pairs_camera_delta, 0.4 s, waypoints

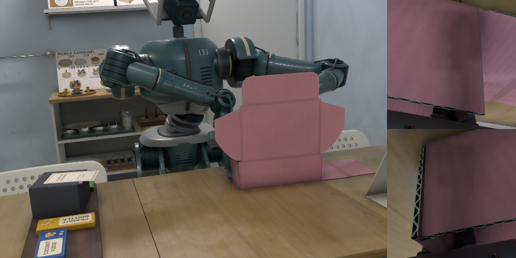R 108 121 1191, 13 95 -29, 99 -10 12, 11. L 325 103 1214, 12 94 -31, 99 -9 13, 3. Base. Camera 398, -6 -98 -21

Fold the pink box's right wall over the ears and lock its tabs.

R: position x=+2 y=+18 z=+2 rotation rx=-0.9 ry=+0.2 rz=+0.1 grip=+14 | L: position x=+1 y=+10 z=+3 rotation rx=+0.4 ry=+0.2 rz=+0.6 grip=-3 | base forward=+0 left=+0 turn_left=+0.0
